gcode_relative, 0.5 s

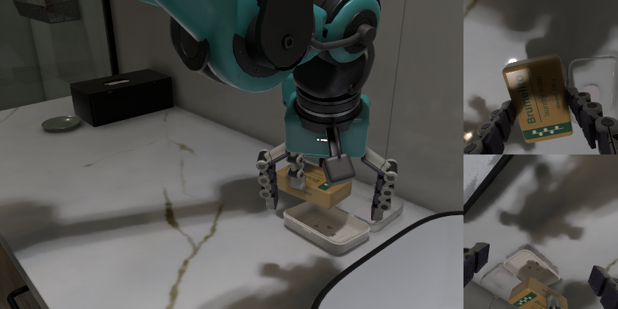R 596 -184 130, 25 18 -95, -58 81 0, 116. L 708 -70 106, 0 -8 -100, 99 10 0, 65. Camera 198 -495 432, 57 71 -41, 77 -64 -3

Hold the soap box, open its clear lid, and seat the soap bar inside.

T1 G91 G1 X0.2 Y-0.4 Z-0.2
T2 G91 G1 X0.1 Y-12.8 Z-21.8 A0.0 B0.1 C-2.5 S58.9
